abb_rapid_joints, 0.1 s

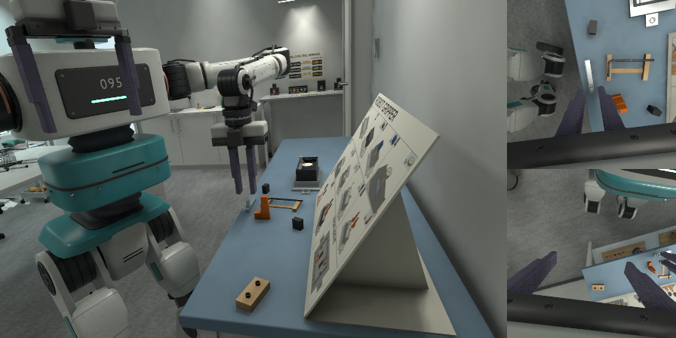R joints 127 35 -84 115 -50 101 -95, 300 -115 302, 0 0 -100, 0 100 0, 128. L joints 97 53 -101 132 90 -84 12, 329 191 62, 0 1 -100, 92 40 0, 26. Torso joints 328. Base. Camera 811 -336 351, -62 72 -32, 78 62 -10
T_ROB_R: MoveAbsJ [126.9,35.5,-83.8,115.1,-50.4,100.6,-94.9], vmax, fine, tool0;
T_ROB_R: g_MoveTo 128.0;
T_ROB_L: MoveAbsJ [97.3,53.3,-100.6,132.3,90.0,-83.9,12.1], vmax, fine, tool0;
T_ROB_L: g_MoveTo 26.0;
Set_torso [328.0];
Set_base [0.0,0.0,0.0];

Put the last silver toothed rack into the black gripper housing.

T_ROB_L: MoveAbsJ [96.3,53.2,-101.1,132.2,88.7,-83.2,12.4], vmax, fine, tool0;
Set_base [-0.1,0.0,0.0];
